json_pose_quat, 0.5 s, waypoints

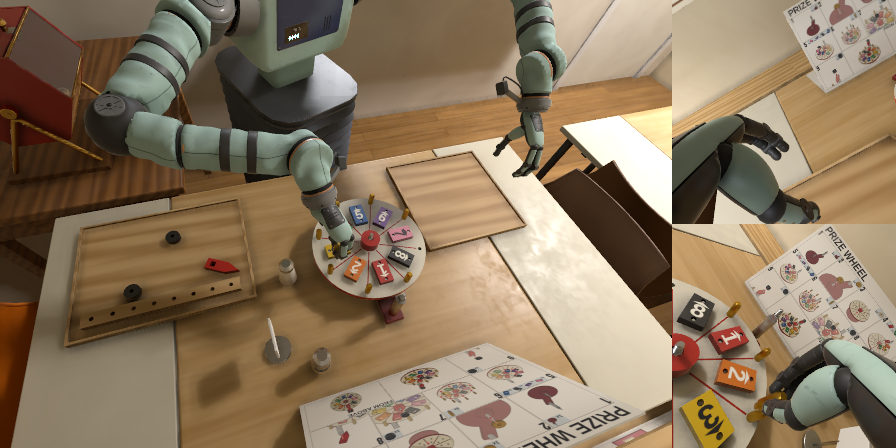R 541 -249 140, 1 0 -100, 100 -9 1, 5, tips 13 29 104, 17 48 105, 3 46 106. L 622 192 192, -7 -29 -96, -97 26 -1, 57, tips 13 -4 104, 18 -74 105, 4 -74 105. Base. Camera 765 -479 706, -40 39 -83, 62 78 7
{"right": {"position": [0.541, -0.249, 0.140], "rotation": [0.005, 0.737, 0.676, 0.003], "gripper": 0.005, "thumb": [0.013, 0.029, 0.104], "index": [0.017, 0.048, 0.105], "middle": [0.003, 0.046, 0.106]}, "left": {"position": [0.622, 0.192, 0.192], "rotation": [0.116, 0.603, -0.784, 0.093], "gripper": 0.057, "thumb": [0.013, -0.004, 0.104], "index": [0.018, -0.074, 0.105], "middle": [0.004, -0.074, 0.105]}, "base": [0.000, 0.000, 0.000]}

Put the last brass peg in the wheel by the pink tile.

{"right": {"position": [0.617, -0.085, 0.133], "rotation": [0.007, 0.614, 0.789, 0.005], "gripper": 0.000, "thumb": [0.013, 0.038, 0.101], "index": [0.017, 0.042, 0.103], "middle": [0.003, 0.042, 0.104]}, "left": {"position": [0.622, 0.193, 0.192], "gripper": 0.058}}
